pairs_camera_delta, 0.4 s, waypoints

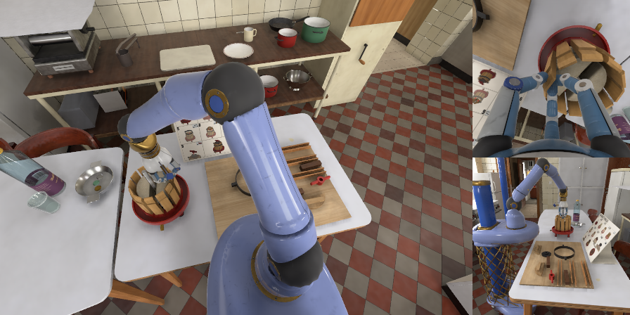R -245 64 720, 6 55 83, -98 19 -5, 4, tips 0 -14 146, 6 6 145, -6 6 144. Base. Head -13 54. Camera 833, 0 -58 -81

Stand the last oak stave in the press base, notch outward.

position x=+0 y=+6 z=+8 rotation rx=+0.0 ry=+0.0 rz=+0.1 grip=-4 thumb thumb_x=+0 thumb_y=+14 thumb_z=-7 index index_x=-13 index_y=-10 index_z=-10 middle middle_x=+12 middle_y=-10 middle_z=-9 | base forward=+0 left=+0 turn_left=+0.0
